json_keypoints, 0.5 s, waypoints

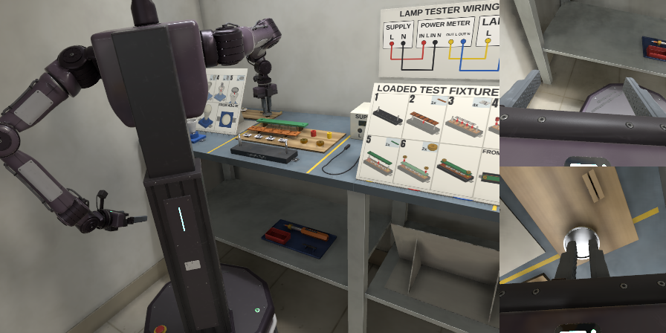R 594 -416 841, 0 0 -100, 37 -93 0, 15. L 130 221 652, 71 -52 -47, -59 -81 0, 110. Base. Camera -1101 -133 1347, 90 -9 -42, -15 -98 -12
{"right": {"points": [594.2, -416.2, 960.7, 587.4, -400.1, 840.7, 600.5, -432.6, 840.7]}, "left": {"points": [44.4, 283.2, 708.7, 92.1, 168.5, 652.2, 168.2, 273.9, 651.8]}, "base": [0.0, 0.0, 0.000]}

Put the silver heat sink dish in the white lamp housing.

{"right": {"points": [594.5, -416.4, 951.8, 585.7, -395.6, 831.9, 602.5, -437.3, 831.8]}, "left": {"points": [44.2, 283.2, 708.5, 92.0, 168.5, 652.1, 168.0, 274.0, 651.8]}, "base": [0.1, 0.0, 0.000]}
